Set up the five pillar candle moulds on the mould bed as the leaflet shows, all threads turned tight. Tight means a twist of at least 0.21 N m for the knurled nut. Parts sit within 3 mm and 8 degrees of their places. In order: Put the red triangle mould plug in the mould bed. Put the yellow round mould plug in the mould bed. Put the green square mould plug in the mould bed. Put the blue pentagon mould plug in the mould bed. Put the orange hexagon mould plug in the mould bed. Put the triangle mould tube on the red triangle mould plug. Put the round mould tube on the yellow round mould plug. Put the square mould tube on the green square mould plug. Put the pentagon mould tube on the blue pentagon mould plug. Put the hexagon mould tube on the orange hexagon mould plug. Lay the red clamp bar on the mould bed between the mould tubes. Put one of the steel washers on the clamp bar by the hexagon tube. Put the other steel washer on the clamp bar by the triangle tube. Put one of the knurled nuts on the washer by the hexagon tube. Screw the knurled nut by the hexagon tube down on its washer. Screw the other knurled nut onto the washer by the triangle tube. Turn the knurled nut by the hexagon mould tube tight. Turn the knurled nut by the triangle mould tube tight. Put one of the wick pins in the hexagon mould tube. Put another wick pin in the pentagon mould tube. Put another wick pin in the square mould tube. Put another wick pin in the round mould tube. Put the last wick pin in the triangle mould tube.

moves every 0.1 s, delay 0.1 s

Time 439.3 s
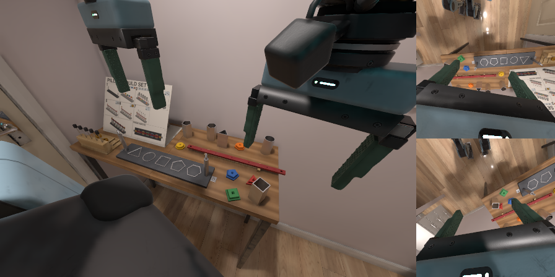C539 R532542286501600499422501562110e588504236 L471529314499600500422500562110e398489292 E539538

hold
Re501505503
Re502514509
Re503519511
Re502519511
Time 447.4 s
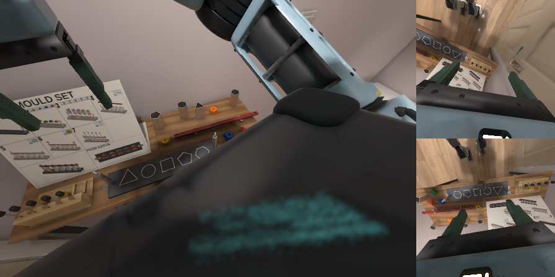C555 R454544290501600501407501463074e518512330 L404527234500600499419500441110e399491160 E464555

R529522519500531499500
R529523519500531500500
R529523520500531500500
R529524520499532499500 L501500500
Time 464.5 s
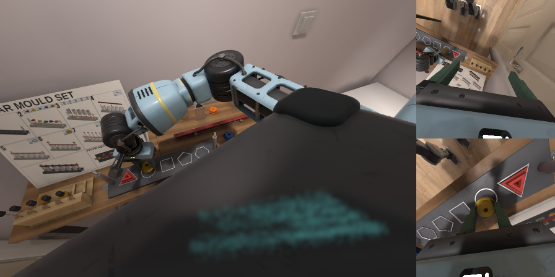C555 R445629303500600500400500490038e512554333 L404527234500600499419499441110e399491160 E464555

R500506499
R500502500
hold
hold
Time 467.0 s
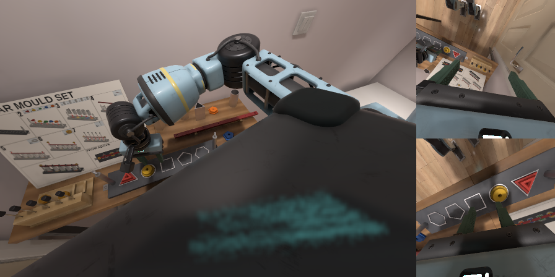C555 R459617306500600500403500477045e528544342 L404527234500600499419500441110e398491160 E464555

R547479513500489499500
R548481513500489499500
R549483514500489499500e552488507
R549486514500489499500e556490504
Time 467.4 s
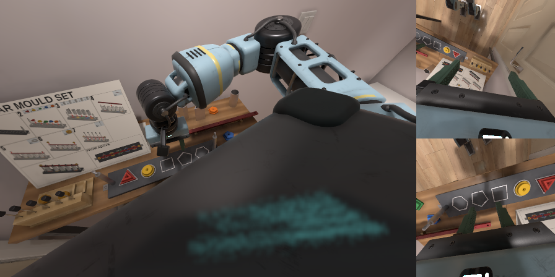C555 R480607312500600500408500461045e551538347 L404527234500600499419500441110e399491160 E464555

R550489514499489499500e557494499
R551492515499488499500e559497494
R551495515500488499500e560501490
R551499514500489500500e561504485
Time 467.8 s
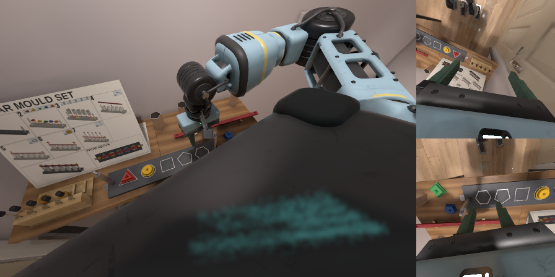C555 R502603319500600499417500445045e577537344 L404527235500600499419500441110e398491160 E464555

R550503514500489500500
R549509514500489499500
R548515514500489499500
R543523512500490499500
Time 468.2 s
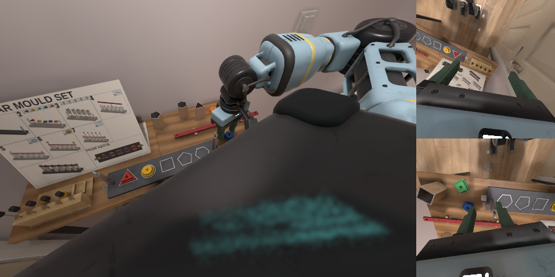C555 R524605325500600499427499432045e603541334 L404527234500600499419500441110e399491160 E464555

R535529510501492500500
R526537507500494500500
R518541505500495499500
R510537504
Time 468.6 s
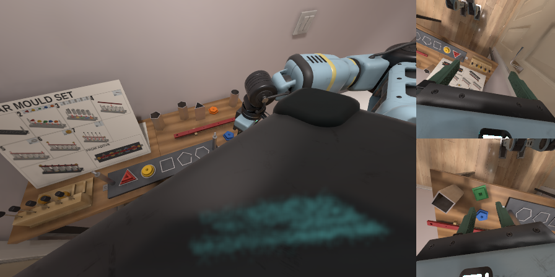C555 R538619329500600498436499424045e613547326 L404527234500600499419500441110e398491160 E464555

R504530502
R501517500
hold
hold
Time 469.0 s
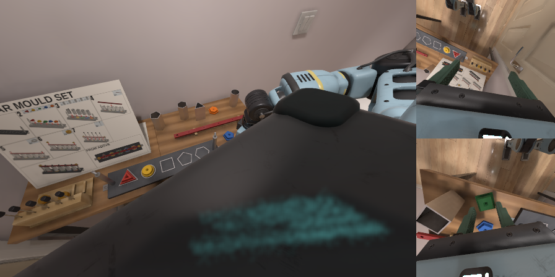C555 R540630329501600498437499423045e612548327 L404527234500600499419499441110e399491160 E464555

hold
R500509500500499501495
R500518500e494501504
R500517500500499500500
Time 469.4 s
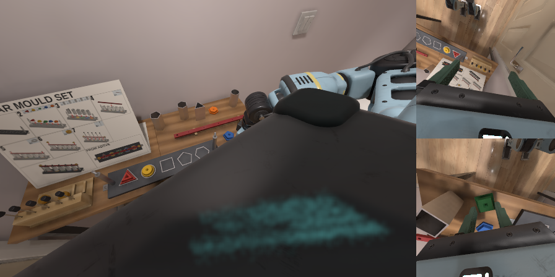C555 R540634329500600498437499422040e611549328 L404527234500600499419499441110e398491160 E464555

R499511500
R500506499
R500502500
hold
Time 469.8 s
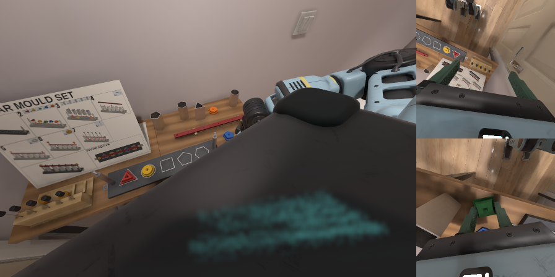C555 R540637329500600499438499422040e610549329 L404527234500600499419499441110e398491160 E464555

hold
R500501500500500500485
hold
hold
hold
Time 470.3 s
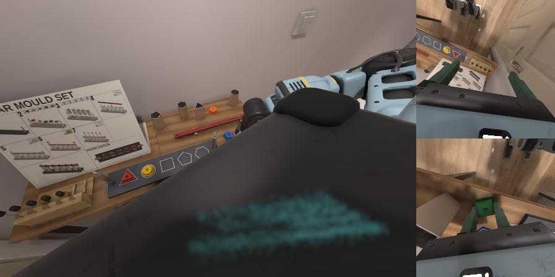C555 R540637329500600499438500422034e610549329 L404527234500600499419499441110e398491160 E464555

R500499500
R500488500
R499474500
R496461499500501500500
R491453498500502500500
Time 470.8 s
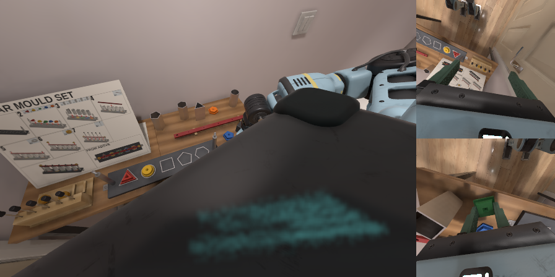C555 R539629329500600499438499422034e612547326 L404527234500600499419499441110e398491160 E464555

R485453496500503499500
R479456494499504499500
R471463493499505500500e473485520
R464470491500506500500
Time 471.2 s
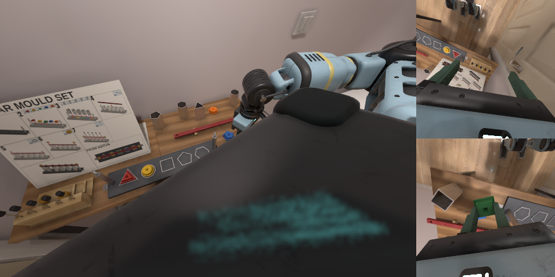C555 R532609327500600499433499425034e606542332 L404527234500600499419499441110e398491160 E464555

R458478490500508500500
R453485488500509500500
R451494488500509500500
R450501488500509501500
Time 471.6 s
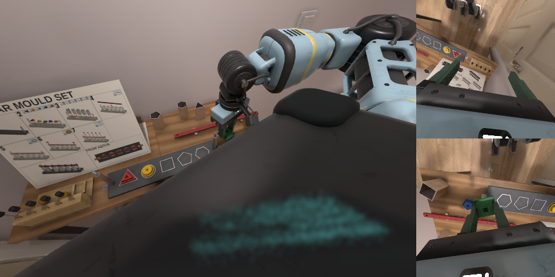C555 R513600322501600499425501434034e584536342 L404527234500600499419499441110e399491160 E464555

R450507487500509501500e443497513
R451511487500509501500e443499508
R453516488500509500500e446504505
R455521489500509500500e450510502
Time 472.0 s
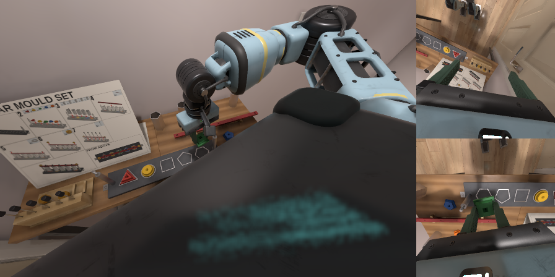C555 R491604317501600500416501445034e557537347 L404527235500600499419499441110e398491160 E464555

R456523490500508501500e452513498
R458526489500508501500
R462531490500508501500
R465534492500507501500
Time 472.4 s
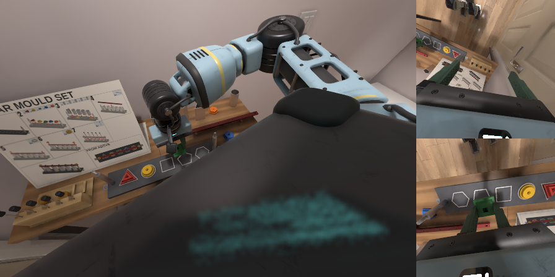C555 R472615312501600499410501457034e537544344 L404527234500600499419499441110e399491160 E464555

R474534495501504501500
R484532497501502501500
R493524499500502500500
R498515500
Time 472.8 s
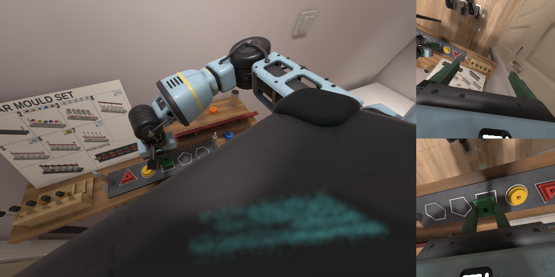C555 R462629309501600500407501462034e528552341 L404527234500600499419499441110e399491160 E464555

hold
R501502500
hold
hold
R501503500500499500500
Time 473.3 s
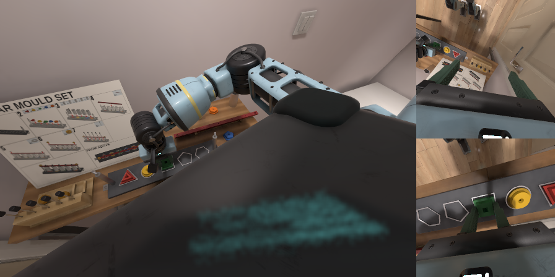C555 R462632309501600500407501463034e528553341 L404527234500600499419499441110e399491160 E464555

R501506500
R500507500500499500500
R499506500
R500503500
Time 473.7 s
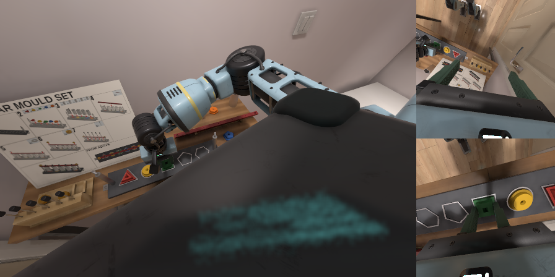C555 R462634309501600500408501462034e528554341 L404527234500600499419499441110e399491160 E464555

R500501500
hold
hold
hold
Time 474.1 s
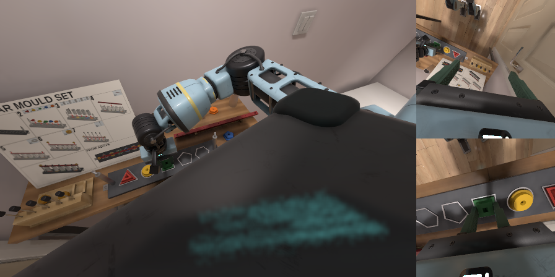C555 R462634309501600500408501462034e528554341 L404527234500600499419499441110e399491160 E464555

R500501500500500500512
hold
hold
hold
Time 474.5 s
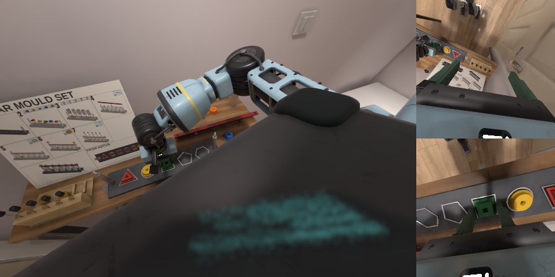C555 R462634309501600500408501461046e528554341 L404527234500600499419499441110e399491160 E464555

R501493501
R502482501
R507472504
R516468510e519477508
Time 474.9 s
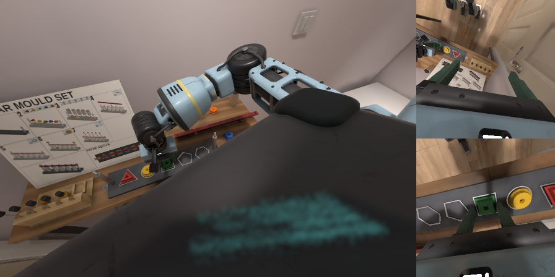C555 R463628310501600500408500461046e530550342 L404527234500600499419499441110e399491160 E464555

R525468515500499500500
R534472519500498500500
R539477522500498500500
R541481524500498499500
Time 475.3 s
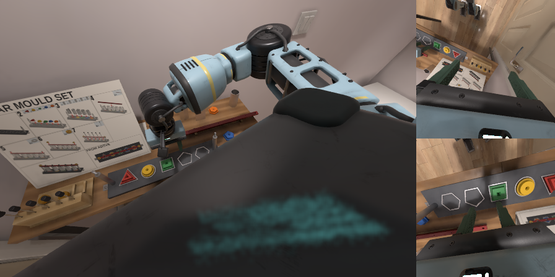C555 R475615317500600500408500460046e547542346 L404527234500600499419500441110e399491160 E464555

R542486525500498499500
R543490525500498500500e552493498
R545494525499498500500e551495494
R545497526500498499500
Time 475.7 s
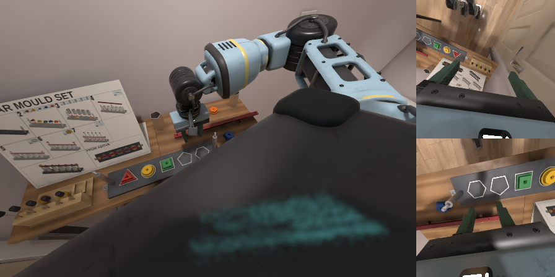C555 R494609328500600500410500457046e570539346 L404527234500600499419500441110e399491160 E464555

R544503525500498499500
R543506525500498500500
R542513524500498500500
R539519523500498499500
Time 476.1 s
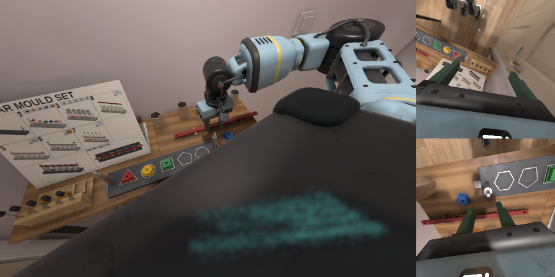C555 R513611339500600499411499454046e591542340 L404527234500600499419500441110e398491160 E464555

R533525519500498499500
R525531515
R516532510e507506496
R508530505
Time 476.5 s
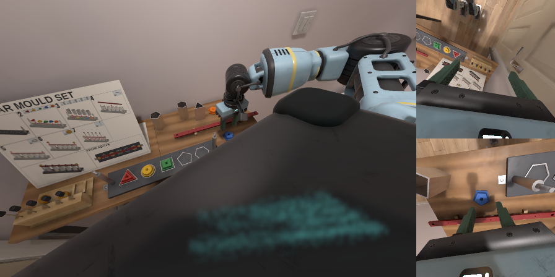C555 R526623347501600499412500452046e599546336 L404527235500600499419500441110e398491160 E464555

R502521502
R501510500
R500501500
hold
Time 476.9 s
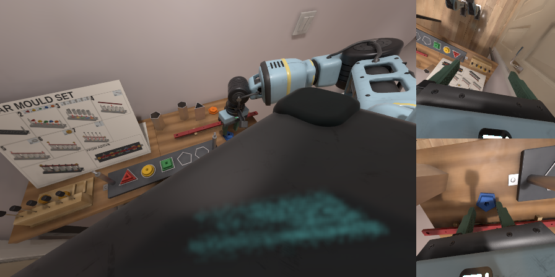C555 R527631348501600499412500452046e598547336 L404528235500600499419499441110e398491160 E464555

hold
R500509500500499500500
R499518499500498500500
R499517499
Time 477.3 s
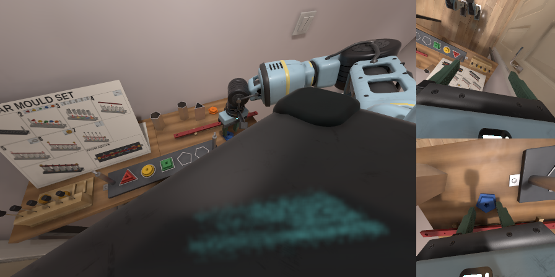C555 R527635348501600499413500451046e597549337 L404528235500600499419499441110e398491160 E464555

R500511500
hold
R500502500
R500501500
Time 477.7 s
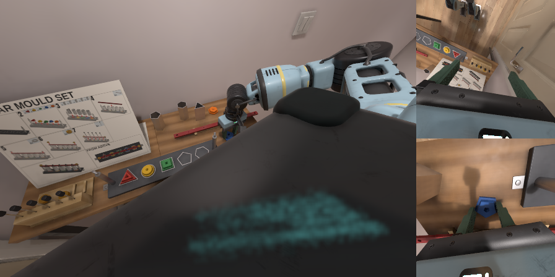C555 R527637348501600499413500451046e596550338 L404527235500600499419499441110e398491160 E464555

hold
R500501500500500500485
hold
hold
hold
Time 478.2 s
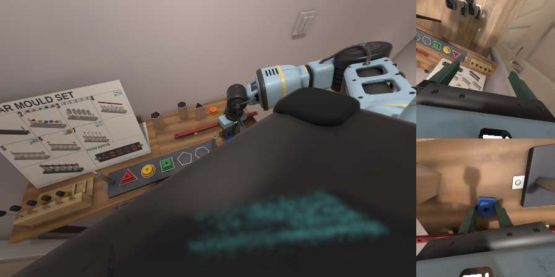C555 R527637348501600499413500451041e596550338 L404528235500600499419499441110e398491160 E464555

R500499500
R500487500
R499471499
R496458498
R493451495500499500500
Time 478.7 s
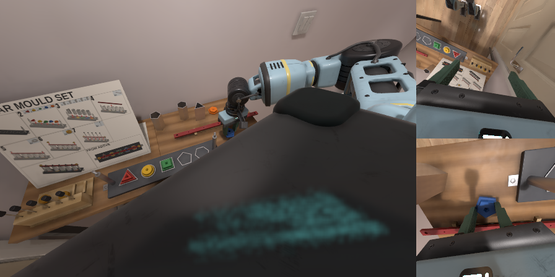C555 R526626347500600499413500451041e599547336 L404527235500600499419499441110e398491160 E464555

R487450491500498500500e497483502
R481454488499498499500e488482507
R475462484499497499500e480485510
R469470481500496500500e474486512
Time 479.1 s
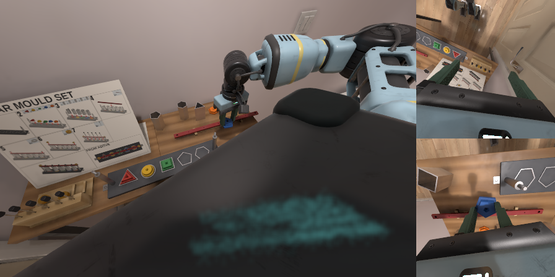C555 R519605342501600499415500448041e595539338 L404527234500600499419499441110e399491160 E464555

R463481477500496500500
R459491474500496500500
R457502472500496501500
R457513472500496501500
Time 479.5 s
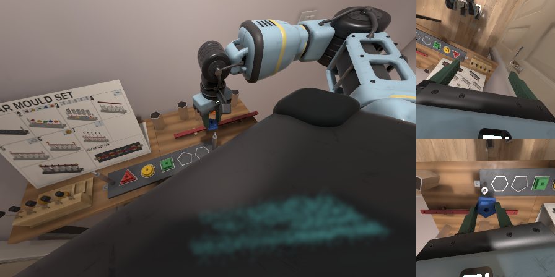C555 R502601331501600500418501443041e577536344 L404527234500600499419499441110e399491160 E464555

R459522474500495500500e448505508
R463530477499496500500e452509505
R468537480500497501500
R474542483500497501500
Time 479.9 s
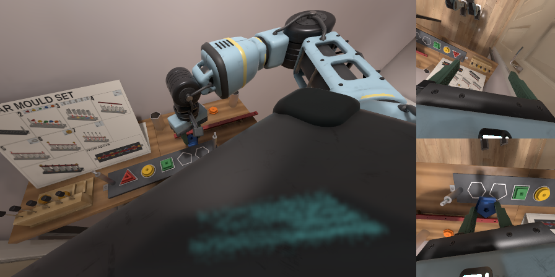C555 R485614320502600500422501438041e555540347 L404527234500600499419499441110e399491160 E464555

R481541489
R490539493500499501500
R496528497
R499516499
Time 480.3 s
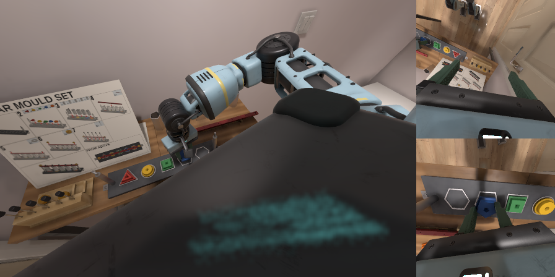C555 R480630316500600500423500436041e546550346 L404527234500600499419499441110e399491160 E464555

R500507500
hold
hold
R500503501
R500506501501500500500
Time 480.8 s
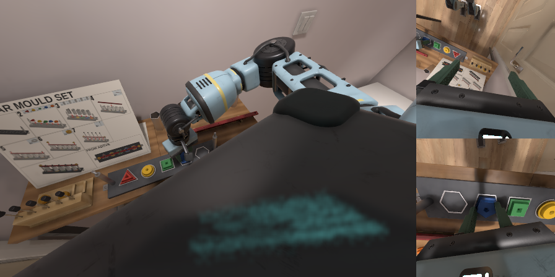C555 R479631316500600500423500436041e546551346 L404527234500600499419499441110e399491160 E464555

R500508500
R500506500
hold
R500501500
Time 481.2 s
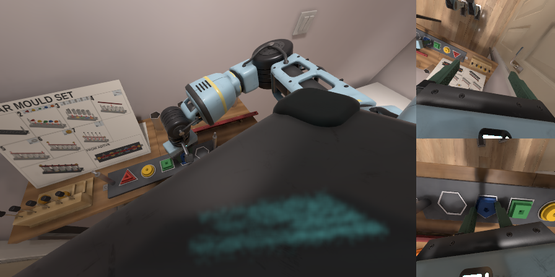C555 R479634317500600500423501436041e545552346 L404527234500600499419499441110e398491160 E464555

hold
hold
hold
R500500500500500500510
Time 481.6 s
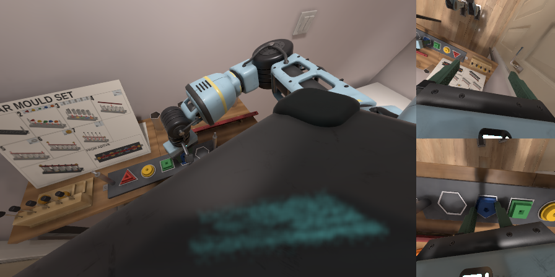C555 R479633316500600501423501436041e546552346 L404527234500600499419499441110e399491160 E464555

R500500500500500500507
hold
hold
R500499501
R501492503500501500500
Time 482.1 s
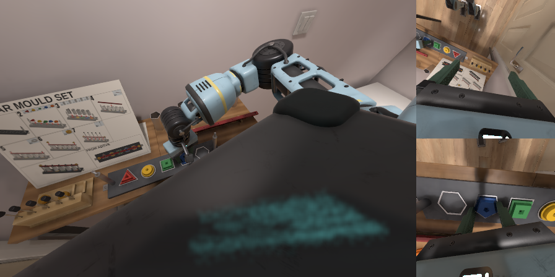C555 R480633316500600500423501436048e546552346 L404527234500600499419499441110e399491160 E464555

R503484507500504500500
R508479517500510500500e515485502
R512479529500517500500e522484502
R515480538500522500500
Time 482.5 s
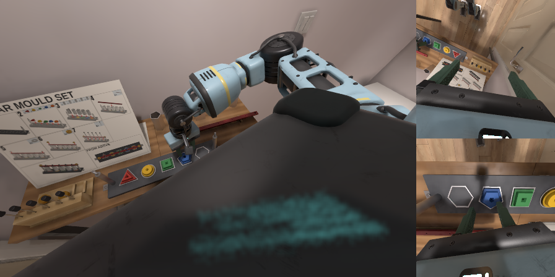C555 R482625324500600501415501448048e552547347 L404527234500600499419500441110e399491160 E464555

R518481542499525499500
R518482544500526499500
R518484545500526500500
R519486545500527500500
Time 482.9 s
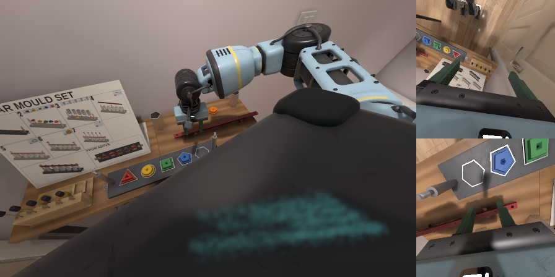C555 R490617343501600500401501485048e564543347 L404527234500600499419499441110e398491160 E464555

R519488546500527500500
R519491546500527500500
R519494547500528500500e511496498
R519498547500528500500e506497499
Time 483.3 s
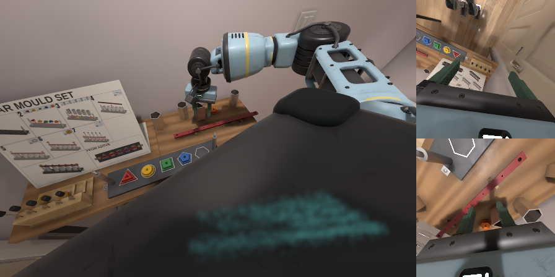C555 R498613364501600499404501528048e571542346 L404527234500600499419499441110e398491160 E464555

R518503546501527500500
R517510542501525500500
R515515537500522500500
R512524529500517500500
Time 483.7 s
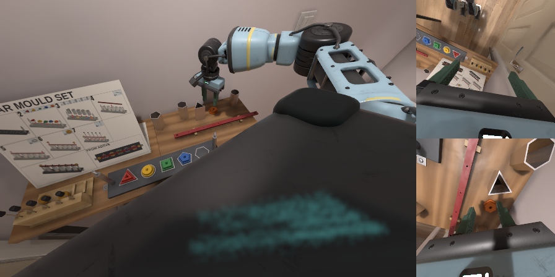C555 R506617383500600499422501562048e571544346 L404527234500600499419499441110e398491160 E464555

R508529521501512500500
R505530512501506500500
R502526505500503500500
R501515501
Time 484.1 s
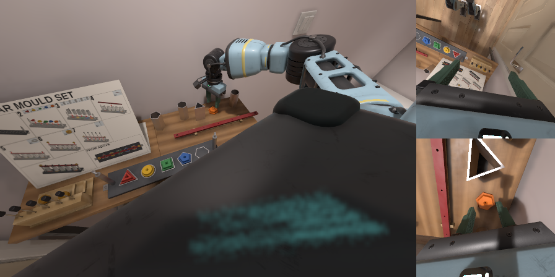C555 R508629389500600499430501571048e567551346 L404527234500600499419499441110e399491160 E464555

hold
R500500499
hold
hold
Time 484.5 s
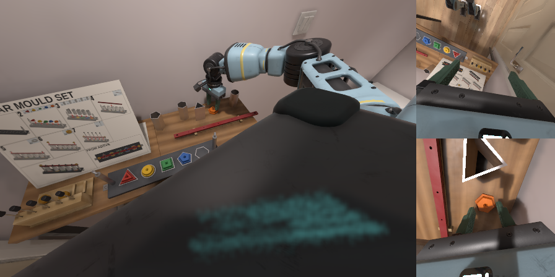C555 R508630389500600499430501571048e567551346 L404527234500600499419499441110e399491160 E464555

hold
R500509499500498500497
R499518498500497500500
R499518498
R500511500
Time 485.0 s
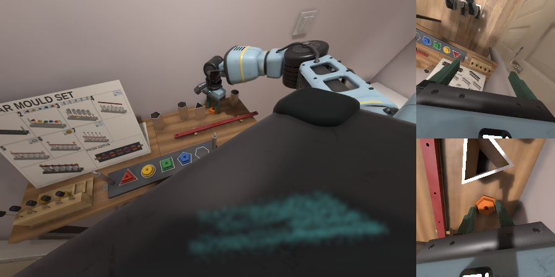C555 R508635389500600499428501570045e566554346 L404527234500600499419499441110e398491160 E464555

R500505500
hold
hold
hold
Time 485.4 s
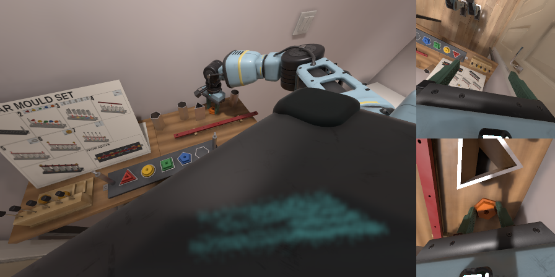C555 R508637389500600499428501570045e566554346 L404527234500600499419499441110e398491160 E464555

R500501500500500500484
hold
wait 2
R500499500
R500488500
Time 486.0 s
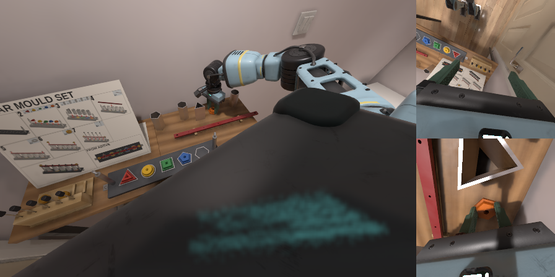C555 R508637389500600499428501570038e566554346 L404527234500600499419499441110e398491160 E464555

R500474499
R499460493500501500500e511478500
R497454486500502500500e513475499
R495453478500504500500e514477498
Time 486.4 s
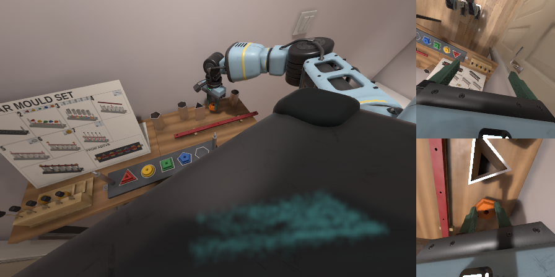C555 R508624386500600500429500570038e571546346 L404527234500600499419499441110e399491160 E464555

R494458471499505500500e513481498
R493465465499506500500
R492471460500508499500
R491476456500508500500
